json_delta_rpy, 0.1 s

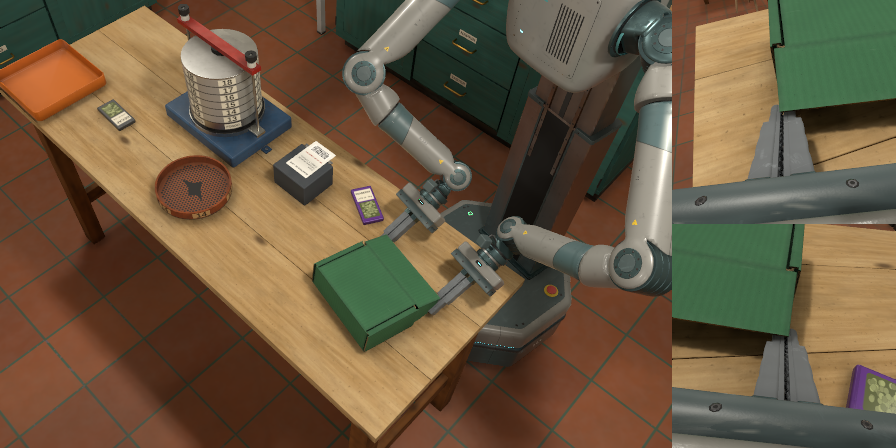R 551 -3 18, 86 -4 -52, -3 -100 1, 2. L 560 213 20, 86 -4 -51, -4 -100 2, 2. Base. Camera 1237 699 1420, -36 -47 -80, -81 59 2

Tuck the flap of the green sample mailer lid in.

{"right": {"position": {"x": 1.4, "y": -0.1, "z": 0.0}, "grip": 0.00}, "left": {"position": {"x": 1.7, "y": -0.1, "z": 0.0}, "grip": 0.00}}
